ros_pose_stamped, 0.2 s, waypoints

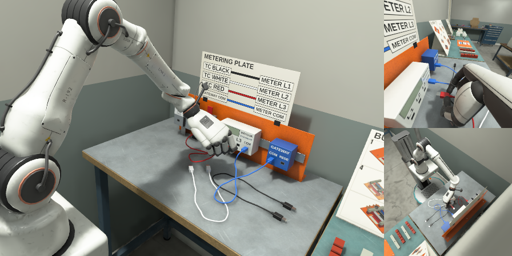R 718 -85 85, 48 -8 -87, -19 -98 -1, 2, tips 25 49 155, 26 81 157, 9 64 89, -15 61 80, -31 60 72. Base. Camera -101 -543 596, 72 55 -42, 63 -77 8
pose: {position: {x: 0.7176, y: -0.0845, z: 0.0849}, orientation: {x: 0.963, y: -0.092, z: 0.252, w: 0.019}}
gripper: {position: 0.0018}
thumb: {thumb_x: 0.0250, thumb_y: 0.0494, thumb_z: 0.1547}
index: {index_x: 0.0256, index_y: 0.0812, index_z: 0.1567}
middle: {middle_x: 0.0091, middle_y: 0.0636, middle_z: 0.0888}
ring: {ring_x: -0.0146, ring_y: 0.0609, ring_z: 0.0796}
little: {little_x: -0.0312, little_y: 0.0595, little_z: 0.0724}
base: {forward: 0.0000, left: 0.0000, turn_left: 0.000}

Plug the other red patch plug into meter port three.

pose: {position: {x: 0.7349, y: -0.1005, z: 0.0758}, orientation: {x: 0.961, y: -0.107, z: 0.254, w: 0.028}}
gripper: {position: 0.0000}
thumb: {thumb_x: 0.0259, thumb_y: 0.0610, thumb_z: 0.1495}
index: {index_x: 0.0276, index_y: 0.0693, index_z: 0.1506}
middle: {middle_x: 0.0091, middle_y: 0.0637, middle_z: 0.0887}
ring: {ring_x: -0.0150, ring_y: 0.0614, ring_z: 0.0793}
little: {little_x: -0.0305, little_y: 0.0595, little_z: 0.0725}
